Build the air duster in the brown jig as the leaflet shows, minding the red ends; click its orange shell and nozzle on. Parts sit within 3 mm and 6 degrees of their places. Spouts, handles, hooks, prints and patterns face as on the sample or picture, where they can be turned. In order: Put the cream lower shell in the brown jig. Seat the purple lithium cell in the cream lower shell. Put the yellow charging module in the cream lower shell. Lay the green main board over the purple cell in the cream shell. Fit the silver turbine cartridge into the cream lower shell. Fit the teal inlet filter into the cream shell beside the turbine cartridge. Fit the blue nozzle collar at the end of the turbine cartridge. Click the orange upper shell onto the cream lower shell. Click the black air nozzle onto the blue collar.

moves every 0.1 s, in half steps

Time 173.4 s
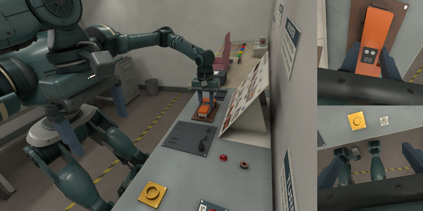C529 R464548317501600500453500412110e407505271 L538603422501600500412501548036e502530484

L499532502
L499536502
L499542502
L499546502
L499550502
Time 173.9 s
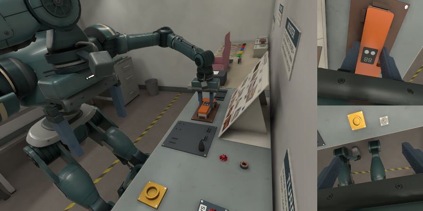C529 R464548317501600500453500412110e407505271 L538603422501600501412501547036e502531484

L499554502
R506502500 L503504500
L502498501
hold
L501498498
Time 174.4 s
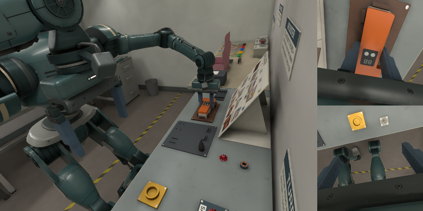C529 R464548316500600500453500412110e407505270 L538604422500600501412500547036e502531484

hold
hold
L501498498500500500513
L498498499
hold
hold
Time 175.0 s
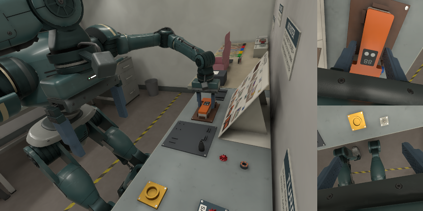C529 R464548316500600500453500412110e407505270 L538604422500600501412500547049e502531484

hold
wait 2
L500480500
L498462496501504498500
L490458481508524494500
L480470465515548489496
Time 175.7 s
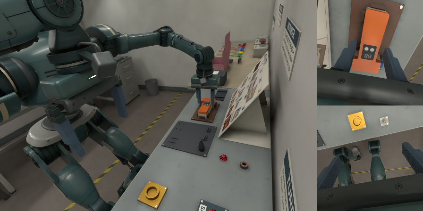C529 R464548316500600500453500412110e407505270 L537599421501600502413500550049e503529484

L476484448520568483500
L473494440521578476495e526494451
L471498433519582472500e525496450
L471498430513582469500e519498456
L472498428509582468500e515498461
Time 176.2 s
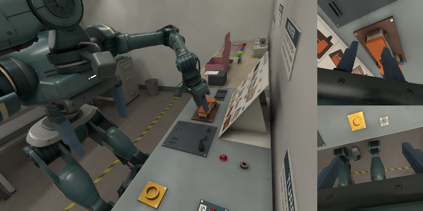C529 R464548316500600500453500412110e407505270 L531595407526596511461500592043e509528472

L472496426505582467496
L471496423500582466500
L468498420495582466500
L465498418488582468500
L463496418484582470496
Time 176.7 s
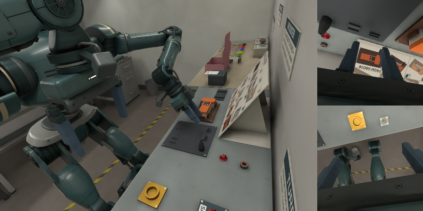C529 R464548316500600500453500412110e407505270 L522595384553581476541500591039e510530467

L461496422481580473500
L463502429480574477500
L474514451485550487500
L487524475491524495500
L497520492496508499500
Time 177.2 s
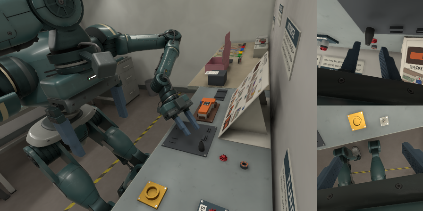C529 R464548316500600500453500412110e407505270 L514596369543567440581500558035e509534469

hold
hold
hold
L508510488500498500495
L517522477502498501493
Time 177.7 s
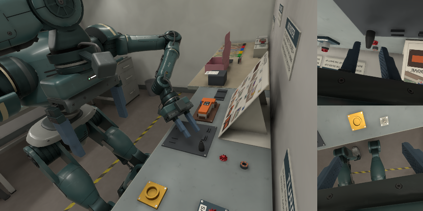C529 R464548316500600500453500412110e407505270 L515598368543566439581500558031e509535469

L518526473
L517524477
L513522479
L513520482e505506475
L513520482
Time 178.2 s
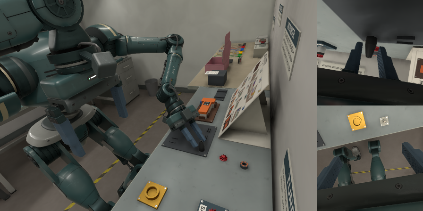C529 R464549316500600500453500412110e407505270 L519604362543567440581500558028e511538461

L512518484
L506510490
hold
L500500500
L500500500500500500483
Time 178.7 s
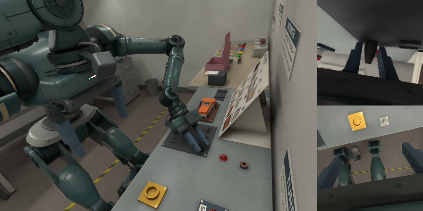C529 R464548316500600500453500412110e407505270 L521607360543567440581500558028e511539459

hold
hold
hold
hold
hold
L500478500
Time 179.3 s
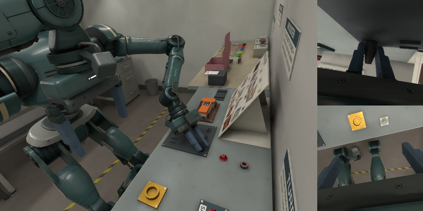C529 R464548316500600500453500412110e407505270 L521607360543567440581500558020e511539459

L500456503
L504442511502492501500
L505444525506480505500
L509462548514454515500
L512486569522430524500
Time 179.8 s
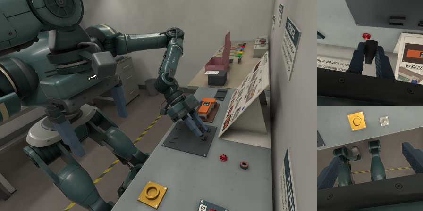C529 R464548316500600500453500412110e407505270 L522595367550574455566501575020e512531461

L510500580522418530500
L508506586519416533500
L505506586513414535500e501490498
L504506585507414538500
L502504581501414538500
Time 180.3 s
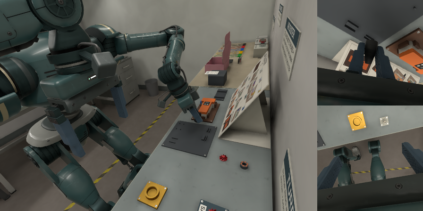C529 R464548316500600500453500412110e407505270 L523595387542591497504501600020e513528460

L499506581497414537500
L497504577491414535500
L498502572484416534500
L501502569478416531500
L502502568475416529500
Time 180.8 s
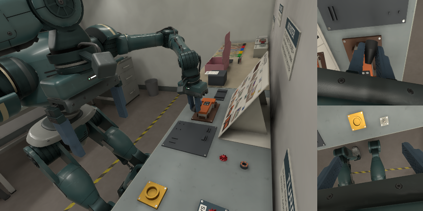C529 R464548316500600500453500412110e407505270 L523596408505600504427501569020e507530476

L503502564472416523500e450492589
L506500563469416518500
L510498562467416511500
L512498563465416507500
L513498564465416501500
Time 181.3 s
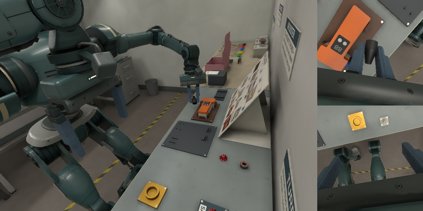C529 R464548316500600500453500412110e407505270 L525596425500597474400500499020e490528499

L516498564464416496500
L519498567464416490500
L522498569466418484500
L522498564472424481500
L519500558477430480500e434488528
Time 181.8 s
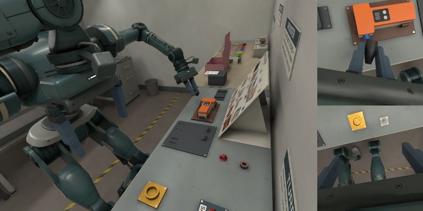C529 R464548316500600500453500412110e407505270 L530596442537584460426501433020e466521515

L517510551482436482500e448506521
L515524547484446481500
L510536535490464487500
L504542520495482493500
L502534507
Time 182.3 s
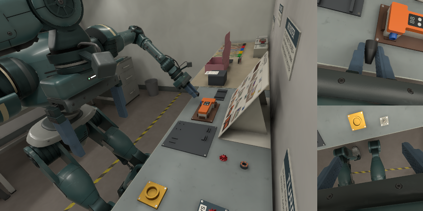C529 R464548316500600500453500412110e407505270 L532603450559574469453500412020e459524517

L500518503
hold
hold
hold
L496502486
L490506468
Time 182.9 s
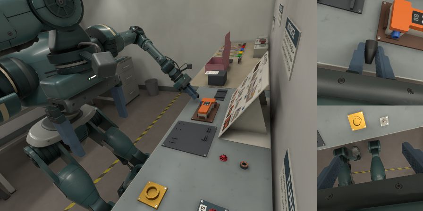C529 R464548316500600500453500412110e407505270 L532605450559574469453500412020e460525517

L485510456
L485510453
L494506461498502499500
L505504473
L506502487
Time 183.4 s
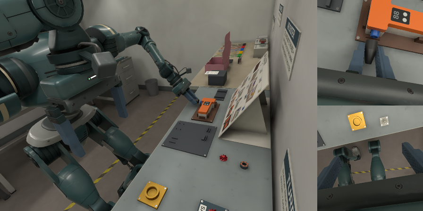C529 R464548316500600500453500412110e407505270 L530607440559574468452499412020e469527513

hold
hold
hold
hold
L504500498
L508502497
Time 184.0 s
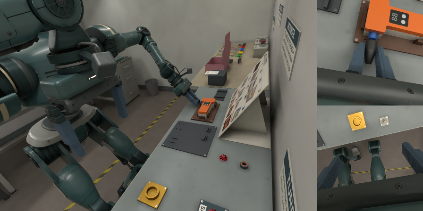C529 R464548316500600500453500412110e407505270 L531607439559574468452499412020e470527513

L511502494
L511500494500498500500
L511498494
L511498494
L515498492
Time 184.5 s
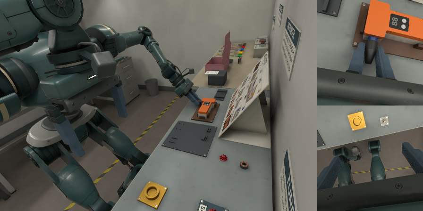C529 R464548317500600500453500412110e407505271 L533607438559575469453499412020e472527512

L516498490
L520498489
L523498488
L526498488
L523498488
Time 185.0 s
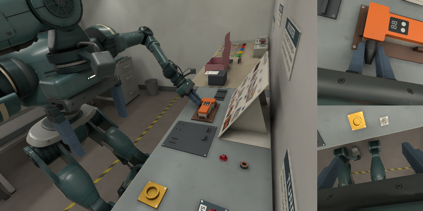C529 R464548317501600500453500412110e407505271 L534607437558575469453499411020e474527511

L529498485
L531498485
L533498483
L536496483
L540496479
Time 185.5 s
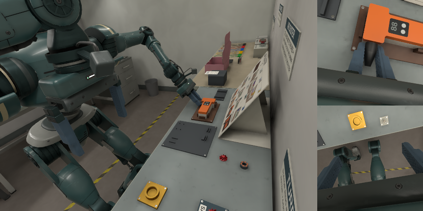C529 R464548317501600500453500412110e407505271 L535607437557576469453499412021e475527510

L544496477
L503504500500500500500
hold
hold
hold
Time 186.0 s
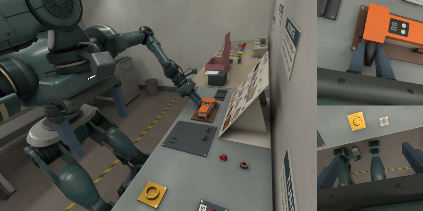C529 R464548316500600500452500412110e407505270 L535607437557576469453499412020e475527510

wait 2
L501502498
L500502500
L496500502
L493500505
hold
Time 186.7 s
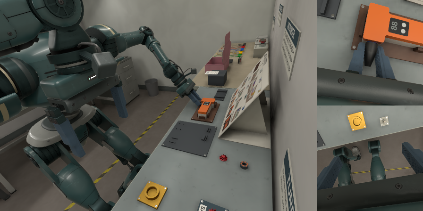C529 R464548316500600500453500412110e407505270 L534607437557576469453499412020e474527511

hold
L499500502
L500500500502500501515
hold
L500500500500500500500
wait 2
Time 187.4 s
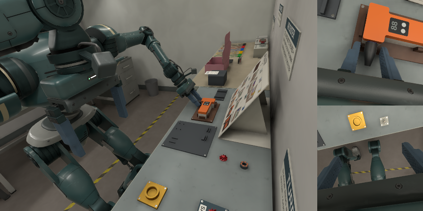C529 R464548316500600500453500412110e407505271 L534607437557576469453499412035e474527511

hold
hold
hold
L500500503
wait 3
L490486505
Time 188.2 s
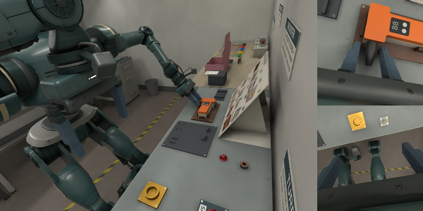C529 R464548316500600500453500412110e407505270 L534607437557576469453499412035e474527511

L478472510
L467456517
L460446521
L455440525
L455440525
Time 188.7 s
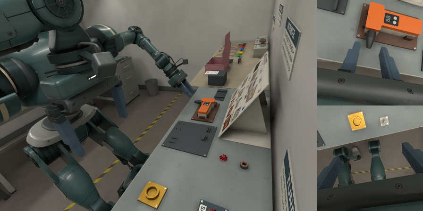C529 R464548316500600500453500412110e407505270 L524594442557576469453499412035e459524517

L465452520
L475468513499500502500e452492509
L489484506e472502505
Le490502502
hold
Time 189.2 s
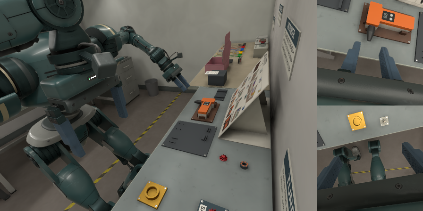C529 R464548316500600500453500412110e407505270 L520588445557576469453499412035e448523520

hold
hold
hold
hold
hold
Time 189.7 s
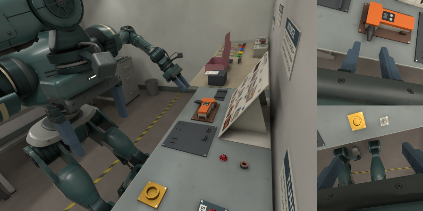C529 R464548316500600500453500412110e407505270 L520588445556576469453499412035e448523520

hold
hold
hold
hold
hold
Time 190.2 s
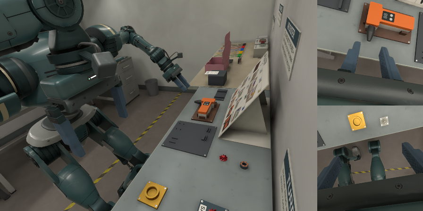C529 R464548316500600500453500412110e407505270 L520588445556576469453499412035e448523520

done
